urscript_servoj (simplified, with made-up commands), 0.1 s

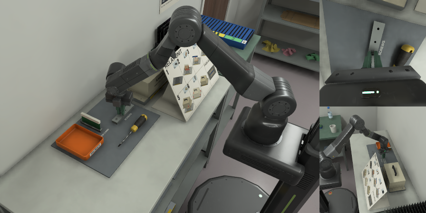R joints -23 63 67 -5 50 98, 650 162 38, 2 -7 -100, -95 -31 0, 8. Torso joints 527. Base. Camera 74 901 934, 34 -66 -68, -87 -50 5
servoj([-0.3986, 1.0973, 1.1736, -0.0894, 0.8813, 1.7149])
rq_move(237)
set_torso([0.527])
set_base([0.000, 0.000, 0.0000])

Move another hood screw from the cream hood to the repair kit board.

servoj([-0.3996, 1.1036, 1.1720, -0.0898, 0.8774, 1.7164])
rq_move(255)
set_base([0.000, 0.000, -0.0001])
